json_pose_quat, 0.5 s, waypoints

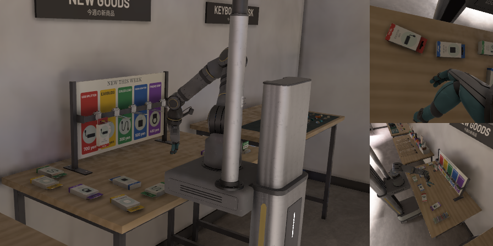R 437 -209 100, 57 -50 -65, -45 47 -76, 69, tips 12 -2 105, 18 80 106, 3 80 106. Base. Camera -682 1275 622, 57 -79 -22, -81 -59 3
{"arm": {"position": [0.437, -0.209, 0.100], "rotation": [0.182, -0.351, 0.838, -0.376], "gripper": 0.069, "thumb": [0.012, -0.002, 0.105], "index": [0.018, 0.080, 0.106], "middle": [0.003, 0.080, 0.106]}, "base": [0.000, 0.000, 0.000]}

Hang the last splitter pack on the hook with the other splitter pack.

{"arm": {"position": [0.333, -0.279, 0.089], "rotation": [-0.018, -0.531, 0.823, -0.201], "middle": [0.003, 0.079, 0.106]}}
